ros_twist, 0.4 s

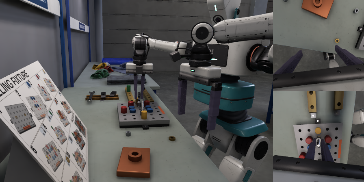R 436 -160 85, 0 0 -100, -87 49 0, 19. L 451 271 128, 0 0 -100, 0 -100 0, 128. Base. Camera 895 758 372, -42 -87 -25, -90 43 2

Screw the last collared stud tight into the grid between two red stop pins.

right_twist: {linear: {x: 0.001, y: 0.000, z: 0.000}, angular: {x: 0.01, y: 0.02, z: 2.21}}
right_gripper: {position: 0.019}
left_twist: {linear: {x: 0.000, y: 0.000, z: 0.000}, angular: {x: 0.00, y: 0.00, z: 0.00}}
left_gripper: {position: 0.128}
cmd_vel: {linear: {x: 0.000, y: 0.000}, angular: {z: 0.000}}
